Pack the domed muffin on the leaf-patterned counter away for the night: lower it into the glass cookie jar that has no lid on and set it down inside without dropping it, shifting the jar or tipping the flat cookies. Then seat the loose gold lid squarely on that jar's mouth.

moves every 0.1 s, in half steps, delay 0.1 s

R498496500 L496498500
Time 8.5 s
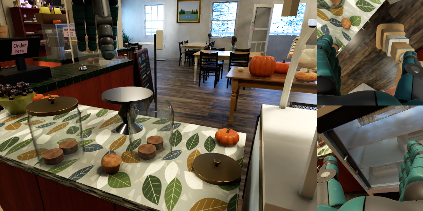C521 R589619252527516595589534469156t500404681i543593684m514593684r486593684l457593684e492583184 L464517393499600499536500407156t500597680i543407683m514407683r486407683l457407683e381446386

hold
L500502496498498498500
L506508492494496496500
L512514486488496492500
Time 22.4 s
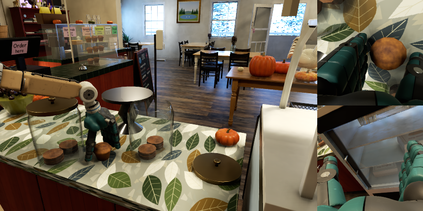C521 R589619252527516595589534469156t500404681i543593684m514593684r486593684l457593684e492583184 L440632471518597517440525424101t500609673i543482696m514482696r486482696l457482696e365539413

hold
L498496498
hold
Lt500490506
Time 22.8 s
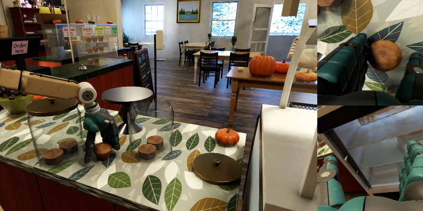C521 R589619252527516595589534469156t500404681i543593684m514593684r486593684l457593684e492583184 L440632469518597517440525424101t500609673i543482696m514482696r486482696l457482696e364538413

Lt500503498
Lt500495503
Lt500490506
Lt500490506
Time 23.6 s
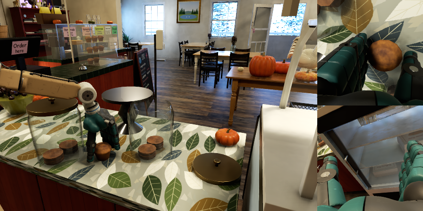C521 R589619252527516595589534469156t500404681i543593684m514593684r486593684l457593684e492583184 L440632469518597517440525424088t500596681i543482696m514482696r486482696l457482696e364538413

Lt500489504
Lt500489504
Lt500489504
Lt500489504
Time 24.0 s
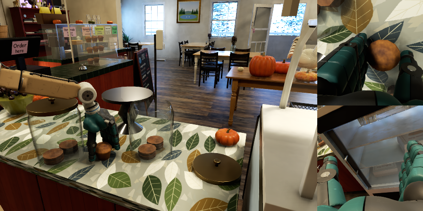C521 R589619252527516595589534469156t500404681i543593684m514593684r486593684l457593684e492583184 L440632469518597517440525424081t500589684i543482696m514482696r486482696l457482696e364538413

Lt500489504
hold
hold
hold
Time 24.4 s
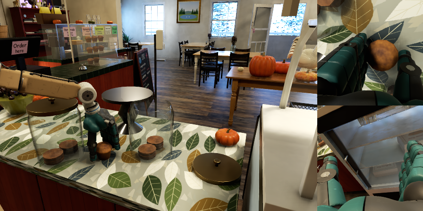C521 R589619252527516595589534469156t500404681i543593684m514593684r486593684l457593684e492583184 L440632469518597517440525424076t500583686i543482696m514482696r486482696l457482696e364538413

hold
L498466500
L500436504500498502500
L502410512498496504500
L502396518494496504500
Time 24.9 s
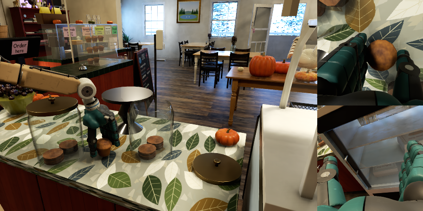C521 R589619253527516595589534469156t500404681i543593684m514593684r486593684l457593684e492583184 L440626470518597517440525424074t500581687i543482696m514482696r486482696l457482696e364531414

L502390528492494506500t500494502
L502392534492492508500t500493502
L504392536492490510500t500492502
L506392538492490510500t500492502
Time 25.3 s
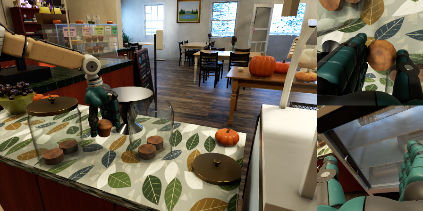C521 R589619252527516595589534469156t500404681i543593684m514593684r486593684l457593684e492583184 L441604476513598513443518420072t500580687i543482696m514482696r486482696l457482696e371511419

L514396532494490506500m500501500r500501500
L526400522496490504500
L542404512502490502500
L558412502506490498500
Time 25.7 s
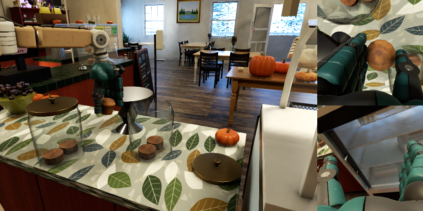C521 R589619253527516595589534469156t500404681i543593684m514593684r486593684l457593684e492583184 L445581484507599509448511415070t500577688i543481696m514481696r486481696l457481696e379513422

L572426490508490494500
L584442482510492492500
L594462482512492492500
L600478484510492492500
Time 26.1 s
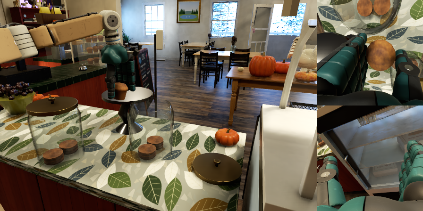C521 R589619252527516595589534469156t500404681i543593684m514593684r486593684l457593684e492583184 L461565484510598515455518412069t500576688i543482696m514482696r486482696l457482696e391518425

L604494490508494492500
L600504492508494494500
L580510492
L554508492
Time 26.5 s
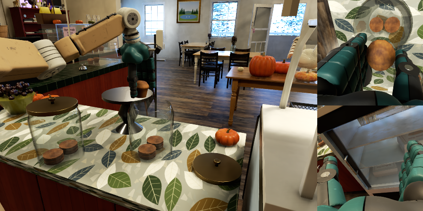C521 R589619253527516595589534469156t500404681i543593684m514593684r486593684l457593684e492583184 L484564482513597521461525411068t500576688i543482696m514482696r486482696l457482696e411531425

L522502494
L502498496502498498500
hold
hold
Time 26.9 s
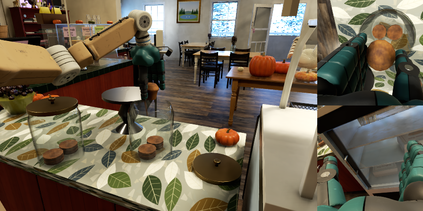C521 R589619252527516595589534469156t500404681i543593684m514593684r486593684l457593684e491583184 L492566482514596523462526411068t500576688i543482696m514482696r486482696l457482696e419534424

hold
L500496496
hold
L498496496
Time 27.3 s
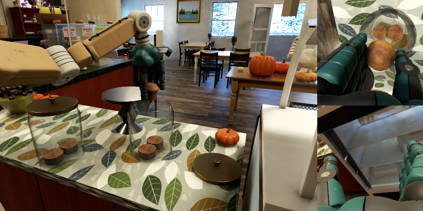C521 R589619252527516595589534469156t500404681i543593684m514593684r486593684l457593684e492583184 L492566482514596523462526411068t500576688i543482696m514482696r486482696l457482696e419534424

hold
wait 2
L500520496
L500548496
L500562498
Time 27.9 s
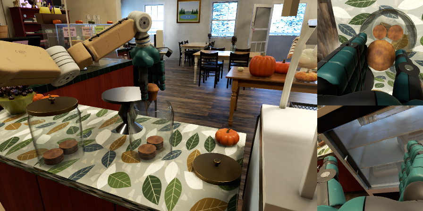C521 R589619252527516595589534469156t500404681i543593684m514593684r486593684l457593684e492583184 L492568482514596523462527411068t500576688i543482696m514482696r486482696l457482696e419535423

L500564498
L500566496
L498568496
L498568496
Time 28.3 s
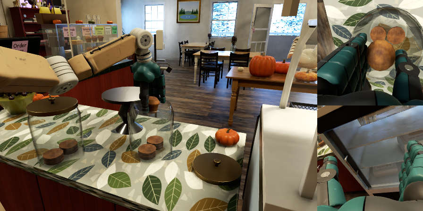C521 R589619253527516595589534469156t500404681i543593684m514593684r486593684l457593684e492583184 L492584482514596523462526411068t500576688i543482696m514482696r486482696l457482696e418543421

L498570496
L498570496
L498566496
L496564496
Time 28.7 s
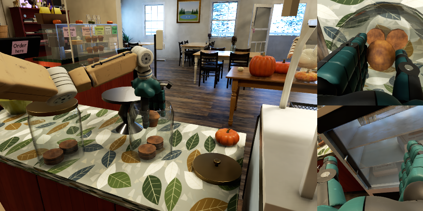C521 R589619252527516595589534469156t500404681i543593684m514593684r486593684l457593684e492583184 L493600482514596523462526411068t500576688i543482696m514482696r486482696l457482696e417550418

L498560494
L498554494
L498546494
L498532496502502500500
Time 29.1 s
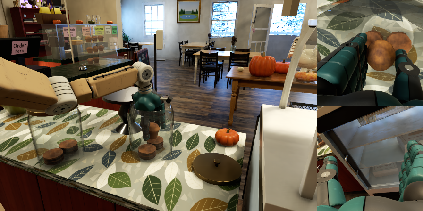C521 R589619252527516595589534469156t500404681i543593684m514593684r486593684l457593684e492583184 L492615482514596523462526411068t500576688i543482696m514482696r486482696l457482696e418557415

L498518496
L498504496500500500500
hold
hold
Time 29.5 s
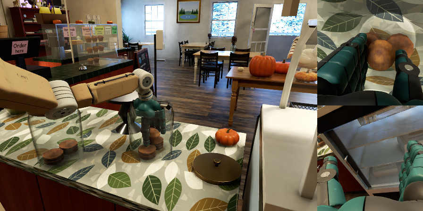C521 R589619252527516595589534469156t500404681i543593684m514593684r486593684l457593684e492583184 L493620481514596523462526412068t500576688i543482696m514482696r486482696l457482696e419559414

hold
Lt500508498i500501500l500501500
Lt500511496i500501500l500501500
Lt500511496i500501500l500501500
Lt500511496i500499500l500499500
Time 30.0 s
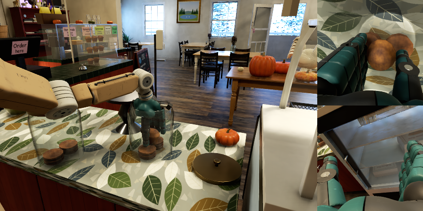C521 R589619252527516595589534469156t500404681i543593684m514593684r486593684l457593684e492583184 L493620481514596523462526411073t500581687i543482696m514482696r486482696l457482696e419559414

Lt500511496i500499500l500499500
Lt500510496i500499500l500499500
Li500501500l500501500
Li500501500l500501500
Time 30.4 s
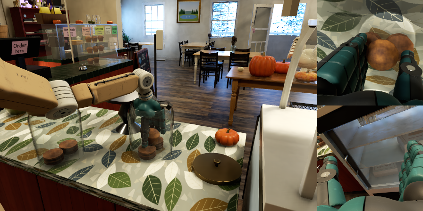C521 R589619252527516595589534469156t500404681i543593684m514593684r486593684l457593684e492583184 L492620481514596523462526411084t500592683i543482696m514482696r486482696l457482696e419559414

Lt500502499i500501500l500501500
Li500501500l500501500
Li500499500l500499500
Li500499500l500499500
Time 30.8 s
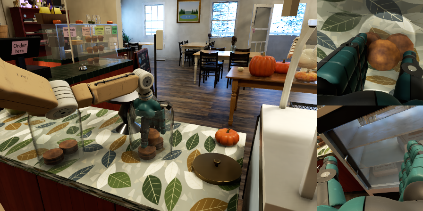C521 R589619252527516595589534469156t500404681i543593684m514593684r486593684l457593684e492583184 L492620481514596523462526411087t500596681i543483696m514483696r486483696l457483696e419559414

Li500499500l500499500
Lt500503498i500501500l500501500
Li500501500l500501500
Li500501500l500501500
Li500501500l500501500
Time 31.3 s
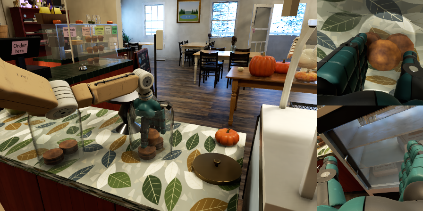C521 R589619252527516595589534469156t500404681i543593684m514593684r486593684l457593684e492583184 L492620481514596523462526411089t500597680i543482696m514482696r486482696l457482696e419559414

Li500499500l500499500
Li500499500l500499500
Li500499500l500499500
Li500499500l500499500
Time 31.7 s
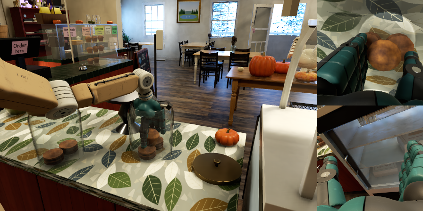C521 R589619252527516595589534469156t500404681i543593684m514593684r486593684l457593684e492583184 L492620481514596523462526411090t500598679i543482696m514482696r486482696l457482696e419559414

Li500501500l500501500
Li500501500l500501500
Li500501500l500501500
Li500500501l500501500
Ll500499500
Ll500499500
L496488498l500499500
L496476498l500499500
L500468498l500499500
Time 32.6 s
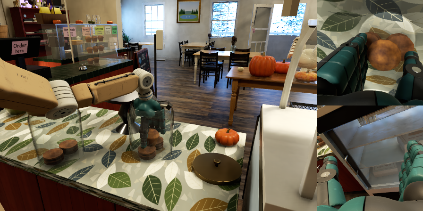C521 R589619252527516595589534469156t500404681i543593684m514593684r486593684l457593684e492583184 L492620481513596523462526411090t500599679i543482696m514482696r486482696l457482696e419559414

L500466498l500499500
L498458498l500499500
L498448498l500499500
L500438500l500499500
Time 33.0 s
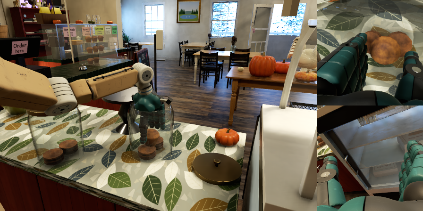C521 R589619252527516595589534469156t500404681i543593684m514593684r486593684l457593684e492583184 L492613481514596523462527412090t500599679i543482696m514482696r486482696l457482696e418556415

L500430504l500501500
L500424504l500500501
L500418502
L498410500
